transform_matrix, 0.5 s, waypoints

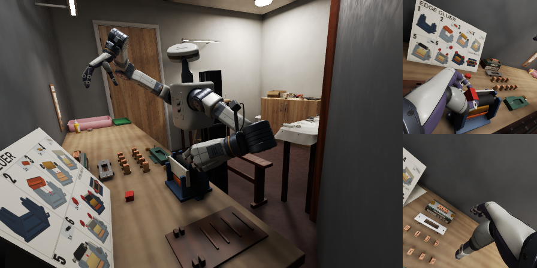R 516 72 383, 0 0 -100, 100 0 0, 96, tips 15 -12 123, 21 106 124, 4 106 125, -13 107 122, -28 104 102. L 331 568 144, 0 -88 -48, -100 0 0, 18, tips 15 -23 124, 15 -67 125, 6 -45 63, -10 -43 56, -22 -42 51. Base. Camera 584 1089 370, -47 -84 -26, -86 50 -6
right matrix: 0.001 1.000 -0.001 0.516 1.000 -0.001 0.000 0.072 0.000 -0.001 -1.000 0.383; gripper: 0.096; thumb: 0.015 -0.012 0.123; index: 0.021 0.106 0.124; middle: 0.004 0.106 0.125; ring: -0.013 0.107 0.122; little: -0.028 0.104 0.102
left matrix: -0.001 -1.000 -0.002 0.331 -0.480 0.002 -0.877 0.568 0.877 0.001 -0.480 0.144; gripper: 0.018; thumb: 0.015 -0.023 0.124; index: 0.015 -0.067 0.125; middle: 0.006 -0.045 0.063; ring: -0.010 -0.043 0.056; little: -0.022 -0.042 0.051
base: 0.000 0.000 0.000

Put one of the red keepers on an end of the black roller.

left matrix: -0.001 -1.000 -0.001 0.332 -0.460 0.002 -0.888 0.574 0.888 -0.001 -0.460 0.139; gripper: 0.002; thumb: 0.017 -0.037 0.121; index: 0.017 -0.054 0.122
